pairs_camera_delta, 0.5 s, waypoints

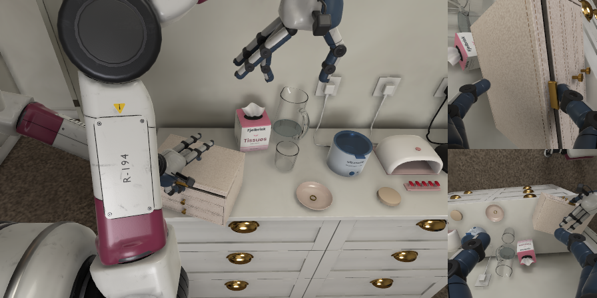R 129 -134 539, -3 73 68, -100 0 -4, 80, tips 0 -50 145, 23 103 129, 0 48 147, -23 103 129. L -97 66 854, 42 18 89, -47 88 5, 81, tips 0 51 145, 23 -102 129, 0 -48 147, -23 -102 129. Camera 808, 3 -74 -68

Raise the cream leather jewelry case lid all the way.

R: position x=+0 y=+0 z=+1 grip=+1 thumb thumb_x=+0 thumb_y=+0 thumb_z=+0 index index_x=+0 index_y=+0 index_z=+0 middle middle_x=+0 middle_y=+0 middle_z=+0 ring ring_x=+0 ring_y=+0 ring_z=+0 | L: position x=+13 y=-87 z=-32 rotation rx=+5.6 ry=+5.2 rz=-1.4 grip=-1 thumb thumb_x=+0 thumb_y=-1 thumb_z=+0 index index_x=+0 index_y=+0 index_z=-1 middle middle_x=+0 middle_y=+0 middle_z=+0 ring ring_x=+0 ring_y=-1 ring_z=-1
